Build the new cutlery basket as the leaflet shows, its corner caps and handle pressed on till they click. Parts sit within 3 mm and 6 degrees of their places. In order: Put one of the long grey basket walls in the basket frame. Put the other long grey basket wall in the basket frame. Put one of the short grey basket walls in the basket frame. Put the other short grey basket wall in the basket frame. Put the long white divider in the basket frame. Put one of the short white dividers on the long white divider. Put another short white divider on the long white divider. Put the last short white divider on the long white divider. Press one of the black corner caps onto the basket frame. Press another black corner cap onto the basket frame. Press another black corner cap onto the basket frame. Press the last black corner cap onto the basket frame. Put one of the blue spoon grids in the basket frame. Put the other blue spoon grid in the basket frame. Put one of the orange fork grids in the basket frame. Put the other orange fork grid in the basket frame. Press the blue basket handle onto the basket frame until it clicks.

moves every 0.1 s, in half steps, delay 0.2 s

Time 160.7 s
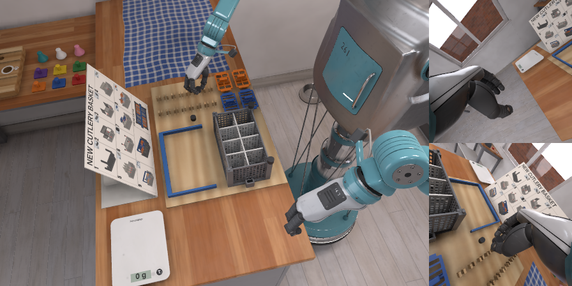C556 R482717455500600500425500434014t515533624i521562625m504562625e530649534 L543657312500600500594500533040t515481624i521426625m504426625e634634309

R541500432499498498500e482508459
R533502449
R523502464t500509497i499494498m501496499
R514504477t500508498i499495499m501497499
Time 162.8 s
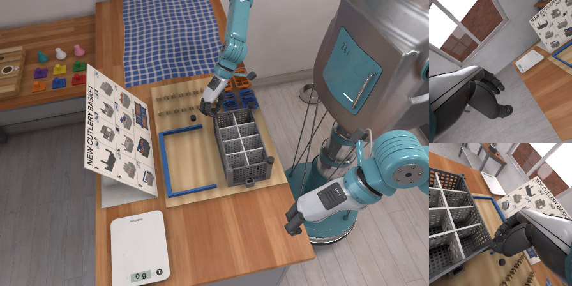C556 R493720436499600500425499433013t515534624i521561625m504562625e526654522 L543657312500600500594500533040t515481624i521426625m504426625e634635309

Rm501494498
hold
hold
R500496500t500511497i500494498m500495498
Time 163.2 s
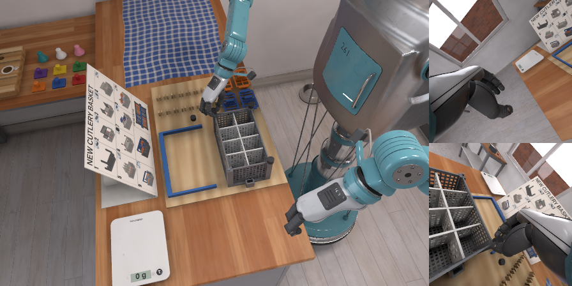C556 R493720436499600500425499433013t515534624i521561625m504562625e526654522 L543657312500600500594500533040t515481624i521426625m504426625e634635309

R502494499t500509497
R500494500i500495499m500496499
R500496500t500509498
R500496500t500509498i499496499
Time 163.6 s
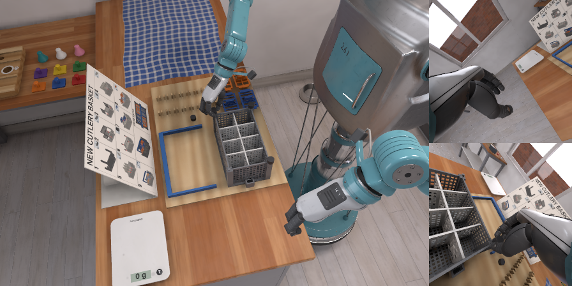C556 R493720436500600500426499433014t515533624i522561625m504562625e526654522 L543657312500600500594500533040t515481624i521426625m504426625e634635309

Rt501508498
hold
hold
R501502502t501511497i500493498m501495498
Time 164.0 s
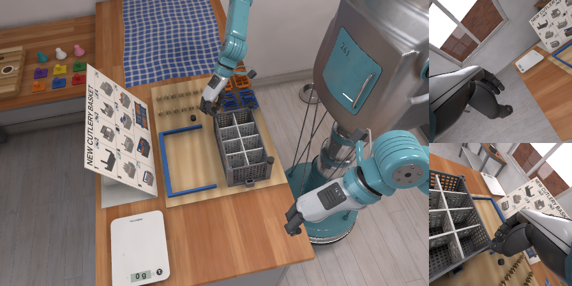C556 R493719436500600500425499433014t515533624i521562625m504562626e526654522 L543657312500600500594500533040t515481624i521426625m504426625e634635309

R501504502501502498500t501512496
R502506501
R502508499
R502510499
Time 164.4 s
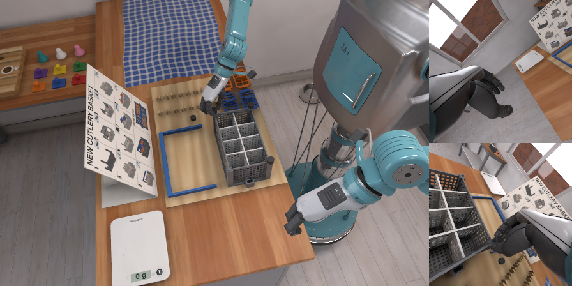C556 R493720437501600500425501434014t515533624i521561625m504562626e526654522 L543657312500600500594500533040t515481624i521426625m504426625e634635309

R500510500
R500508500
hold
Rm500494498
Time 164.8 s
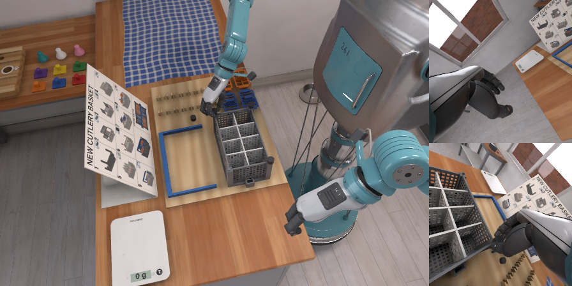C556 R493722437501600500425501434013t515533624i522561625m504562626e526655522 L543657312500600500594500533040t515481624i521426625m504426625e634635309

R500500500
hold
R500504500
R500508500
R502510499
